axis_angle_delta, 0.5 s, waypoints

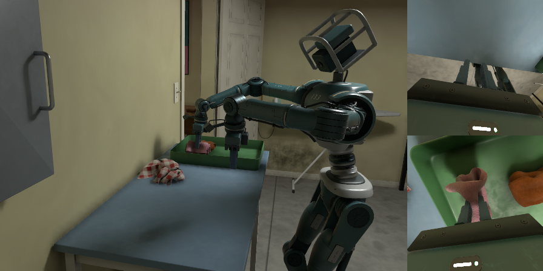R 602 -285 74, 10 -1 -99, -16 -99 0, 16. L 430 289 181, -2 -17 -99, -14 -98 17, 26. Base. Camera 459 1408 561, 6 -97 -25, -100 -7 2

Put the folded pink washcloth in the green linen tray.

right position: 0.0 -0.2 -5.2; rotation: -0.43 -0.90 -0.07 0.3; gripper: 5.6
left position: 0.0 0.1 0.1
